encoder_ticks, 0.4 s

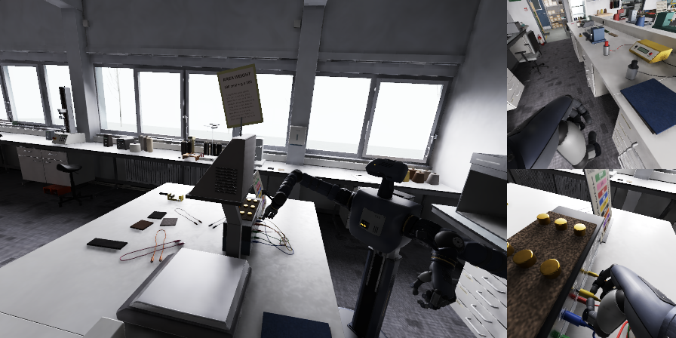R joints 118 57 -125 100 -103 98 -1, 535 -438 121, 47 -13 -87, -62 -75 -22, 1, tips 19 35 106, 18 57 108, 7 45 64, -10 43 57, -22 42 51. L joints 130 88 -108 130 -108 83 -78, 459 363 222, 31 -37 -88, -64 -76 10, 7, tips 17 -31 106, 18 -63 108, 7 -44 74, -10 -40 66, -21 -39 60. Torso joints 721. Base. Camera 1225 568 761, -50 -83 -25, -87 49 7
3390,2696,630,3186,874,3165,2041,1,19,35,106,18,57,108,7,45,64,-10,43,57,-22,42,51,3528,3053,821,3529,816,2998,1160,7,17,-31,106,18,-63,108,7,-44,74,-10,-40,66,-21,-39,60,721,0,0,2048

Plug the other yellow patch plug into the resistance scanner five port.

3388,2693,631,3168,872,3161,2027,0,20,51,97,22,41,97,7,45,63,-10,43,56,-22,42,51,3526,3050,820,3527,815,2996,1160,8,17,-31,106,17,-63,108,7,-44,74,-10,-40,66,-21,-39,60,721,0,0,2048
